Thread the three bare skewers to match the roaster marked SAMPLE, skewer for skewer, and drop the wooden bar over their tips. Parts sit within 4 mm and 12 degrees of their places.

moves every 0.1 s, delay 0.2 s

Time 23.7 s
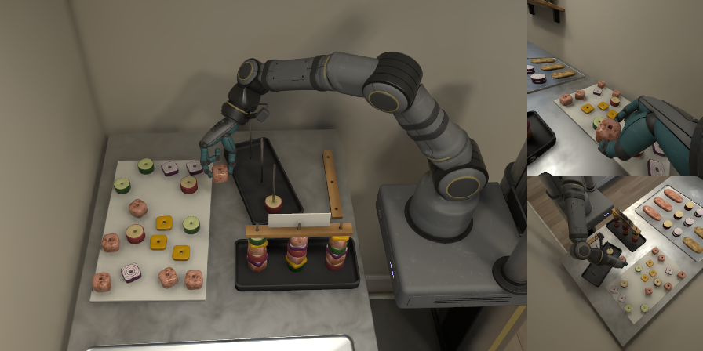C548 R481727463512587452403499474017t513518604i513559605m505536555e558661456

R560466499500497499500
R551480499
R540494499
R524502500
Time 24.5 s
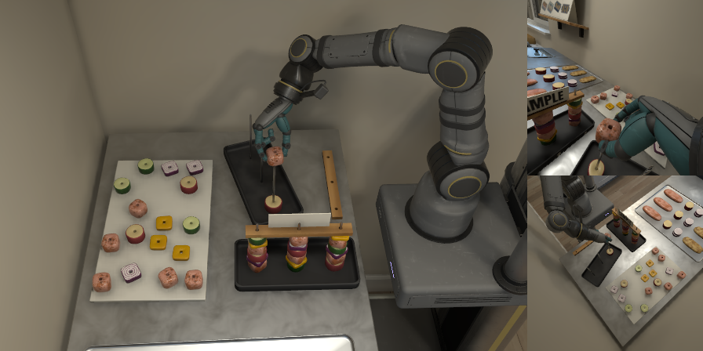C548 R507715463516587453405500468018t513518604i513559605m505537553e585648456

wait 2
R500501500
R500503500
R500505501
R499506501
R499506501
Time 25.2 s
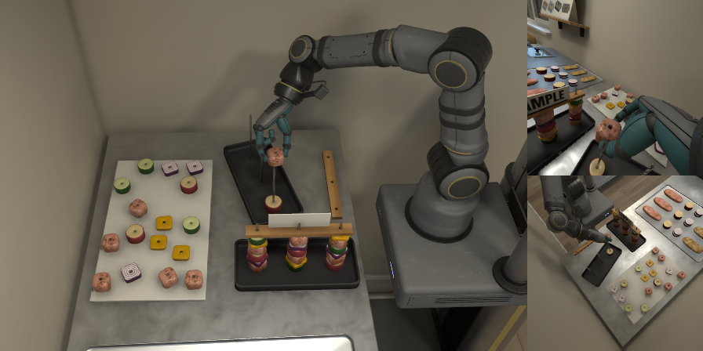C548 R508716463516587453405500468018t513518604i513559605m505537553e585648456

R499506500
R500505500
R500505500
R500504501
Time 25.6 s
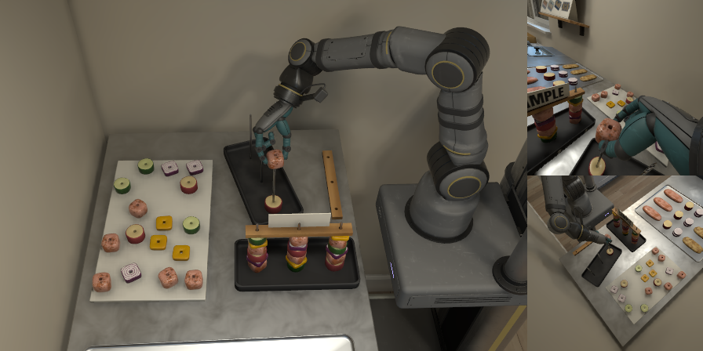C548 R508718463516587453405500468018t513518604i513559605m505537553e584648456

hold
hold
hold
hold
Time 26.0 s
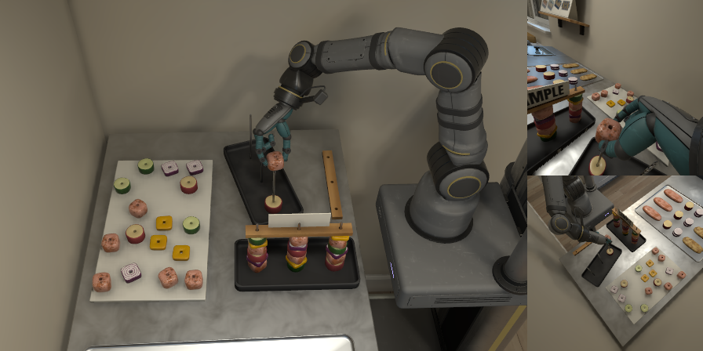C548 R508719463516587453405500468018t513518604i513559605m505537553e583649456

R500511500t502513497
R499524500
R499541500
R499553500
R500559500
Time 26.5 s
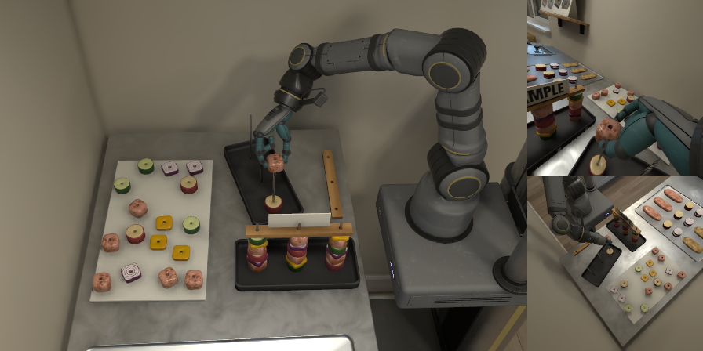C548 R508721463516587453405500468018t513518604i513559605m505537553e582649456

R500559500
R500550500e468516501
R500537501
R500523501
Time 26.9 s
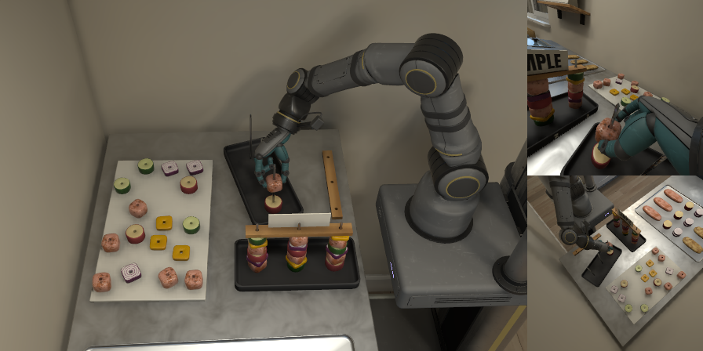C548 R507739463516586453405500468018t514518604i513559605m505537553e572653457

hold
hold
hold
hold
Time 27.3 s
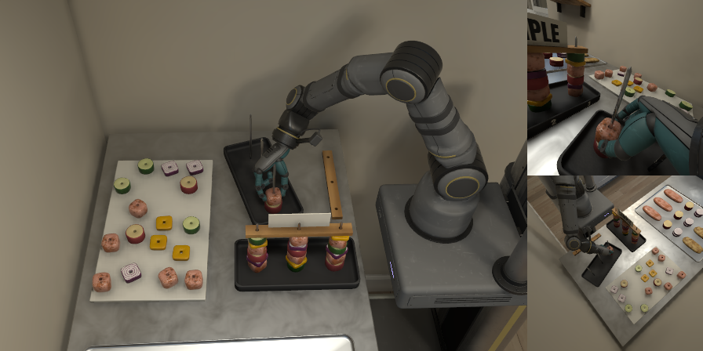C548 R507748463516587453405500468018t514518604i513559605m505537553e566656457

R500500500t501510498i501491498
Rt500503500i500497500
R500501500t500499500i500501500
Rt500499500i500501500
Rt500498500i500501500
